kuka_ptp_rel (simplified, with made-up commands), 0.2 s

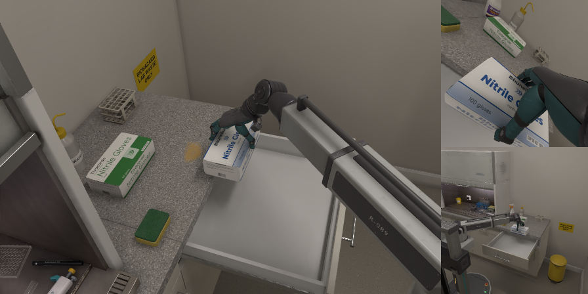R joints 43 91 165 27 -64 -50, 633 -428 236, 1 -1 -100, 100 1 1, 93, tips 15 -18 118, 21 112 114, 4 112 119, -12 113 116, -28 103 97. Torso joints 642. Camera 347 339 1015, 28 -66 -70, -94 -34 -6

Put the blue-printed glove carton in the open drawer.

PTP_REL {A1 -0.92, A2 -0.33, A3 -47.0, A4 -0.34, A5 0.71, A6 0.74}
